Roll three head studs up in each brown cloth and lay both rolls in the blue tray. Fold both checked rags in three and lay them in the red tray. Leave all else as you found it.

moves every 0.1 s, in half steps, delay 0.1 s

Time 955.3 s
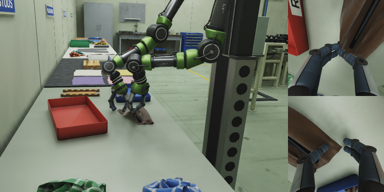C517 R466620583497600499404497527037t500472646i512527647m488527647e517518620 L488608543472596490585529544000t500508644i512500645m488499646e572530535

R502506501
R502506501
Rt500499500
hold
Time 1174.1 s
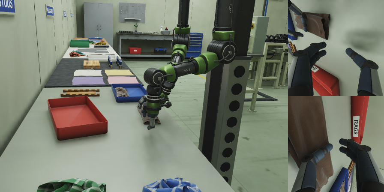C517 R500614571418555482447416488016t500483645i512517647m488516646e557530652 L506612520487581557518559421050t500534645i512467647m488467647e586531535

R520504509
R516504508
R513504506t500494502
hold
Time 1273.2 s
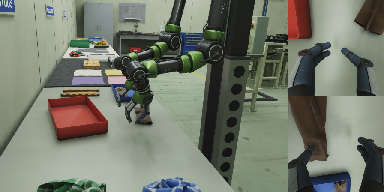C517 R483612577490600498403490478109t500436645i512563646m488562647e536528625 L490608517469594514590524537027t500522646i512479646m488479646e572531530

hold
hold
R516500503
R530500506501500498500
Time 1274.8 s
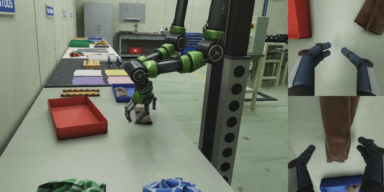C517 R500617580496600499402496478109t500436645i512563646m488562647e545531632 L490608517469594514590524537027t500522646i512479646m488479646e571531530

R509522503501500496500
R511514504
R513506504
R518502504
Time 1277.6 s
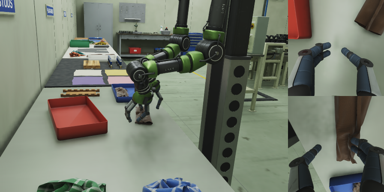C517 R509614580492600499402492482071t500455645i512543646m488544646e552531638 L490608517469594514590524537027t500522646i512479646m488479646e571531530

R532494500499514504500t500512499i500491500m500492500
R533496502501514504500t500503500i500498500m500498500
R533496502499514502500t500511498i500491499m500491499
R533498502499514502500t500497500i500501500m500499500
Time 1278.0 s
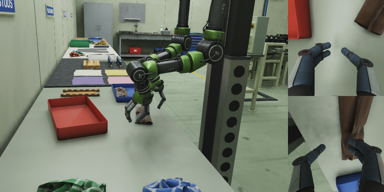C517 R515613580490600499401490491055t500465645i512536646m488537646e556531642 L490608517469594514590524537027t500522646i512479646m488479646e571531530

R533502502499512502500m500501500
R532504504499512502500
R530508504500512500500
R530512506500512500500
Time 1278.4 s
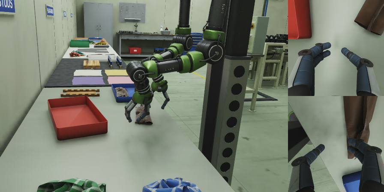C517 R519614580489599500401489497059t500461645i512537646m488538646e558531645 L490608517469594514590524537027t500522646i512479646m488479646e571531530

R526514504500510500500
R525514506501508498500
R524514504499506497500
R522514503499506497500
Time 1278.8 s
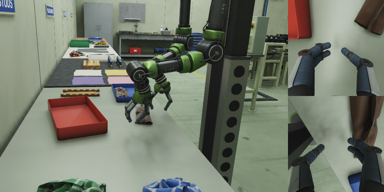C517 R523616581490599501401490502059t500461645i512537646m488538646e559531647 L490608517469594514590524537027t500522646i512479646m488479646e571531530

R518512504499504497500
R514508502
R509504503501502498500
R506502502
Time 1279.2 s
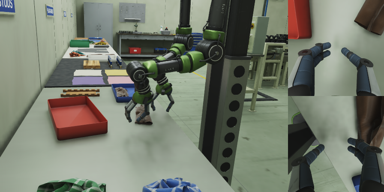C517 R525617581491600501400491504059t500461645i512537646m488538646e559531648 L490608517469594514590524537027t500522646i512479646m488479646e571531530

hold
hold
hold
R494488498499498504500t500501500i500499500m500499500
R489476496499496510500t500507500i500495500m500495500
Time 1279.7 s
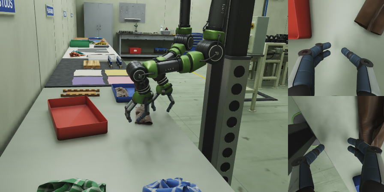C517 R526618581492600501400491505059t500461645i512537646m488538646e559531648 L490608517469594514590524537027t500522646i512479646m488479646e571531530

R478460491499492516500t500503500i500497500m500497500
R468452487499488523500t500506500i500495500m500495500
R459452482498486525500t500514497i500489498m500489498
R454458481499484523500t500503500i500497500m500498500
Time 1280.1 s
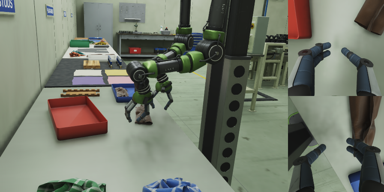C517 R522613580485599500401485501051t500466645i512534646m488534646e560531649 L490608517469594514590524537027t500522646i512479646m488479646e571531530

R446468474500484519500t500496501i500502501m500502501
R441474468499484515500i500505501
R434480464500484513500
R433484461498484512500
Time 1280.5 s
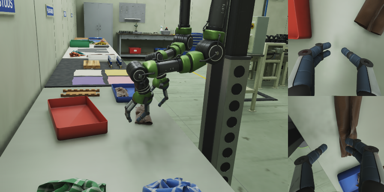C517 R513607575473596497404473492048t500467645i512532647m488533647e557531645 L490608517469594514590524537027t500522646i512479646m488479646e571531530

R432486463499484510500
R434488464499484510500
R436492470499486508500
R439496476499488508500
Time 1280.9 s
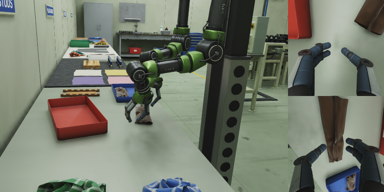C517 R502605569469595494407468484050t500466646i512533647m488533647e552531638 L490608517469594514590524537027t500522646i512479646m488479646e571531530

R441504482
R442508485
R447514489
R458516493
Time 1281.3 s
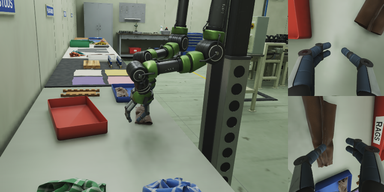C517 R493605566467594492408466480050t500466646i512533647m488533647e549531634 L490608517469594514590524537027t500522646i512479646m488479646e571531530

R474520496
R488522498
R497526501
R503526503
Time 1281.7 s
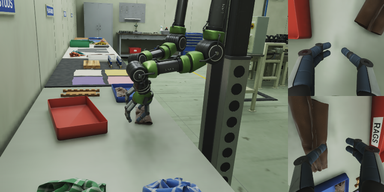C517 R488608565467594492408466480050t500466646i512533647m488533647e545530630 L490608517469594514590524537027t500522646i512479646m488479646e572531530

R506522502
R509514503
R516508503
R523502506
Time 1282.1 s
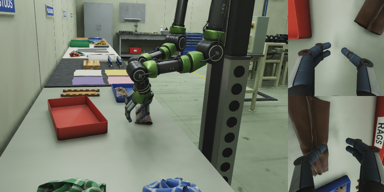C517 R488612565466594492408465480050t500466646i512533647m488533647e545530629 L490608517469594514590524537027t500522646i512479646m488479646e572531530

R531500508
R535498509
R537498510
R537500508
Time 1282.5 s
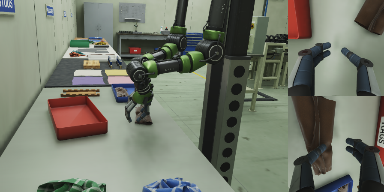C517 R492612566466594493408465480050t500466646i512533647m488533647e547531632 L490608517469594514590524537027t500522646i512479646m488479646e572531530

R535502507
R534502507
R533504509
R533504509
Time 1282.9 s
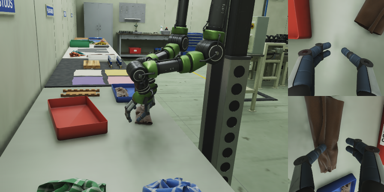C517 R498613567466594492408465480050t500466646i512533647m488533647e550531635 L490608517469594514590524537027t500522646i512479646m488479646e571531530

R533506509
R533506509
R533508509
R532508506
